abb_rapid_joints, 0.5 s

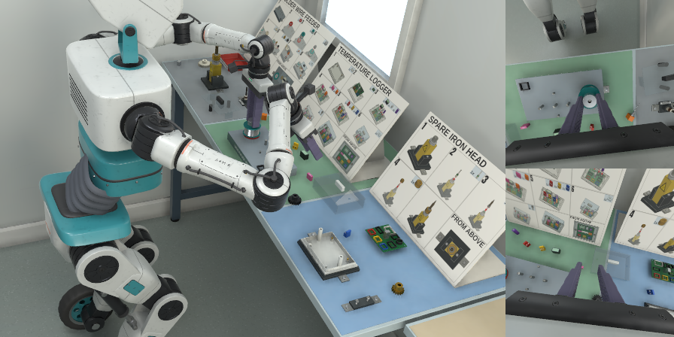R joints 73 50 -61 115 -122 90 54, 552 -216 133, 56 3 -83, 5 -100 0, 39. L joints 91 17 -83 81 -91 97 -119, 501 58 87, 0 0 -100, 4 100 0, 31. Torso joints 278. Base. Camera -410 -1479 1172, 42 70 -58, 88 -46 9
T_ROB_R: MoveAbsJ [73.3,49.5,-60.9,114.9,-121.8,90.1,54.1], vmax, fine, tool0;
T_ROB_R: g_MoveTo 39.1;
T_ROB_L: MoveAbsJ [90.5,17.5,-82.9,81.3,-90.6,97.4,-118.6], vmax, fine, tool0;
T_ROB_L: g_MoveTo 30.7;
Set_torso [278.3];
Set_base [0.0,0.0,0.0];

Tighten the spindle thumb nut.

T_ROB_L: MoveAbsJ [90.6,17.5,-82.9,81.4,-90.6,97.3,-155.3], vmax, fine, tool0;
T_ROB_L: g_MoveTo 45.7;
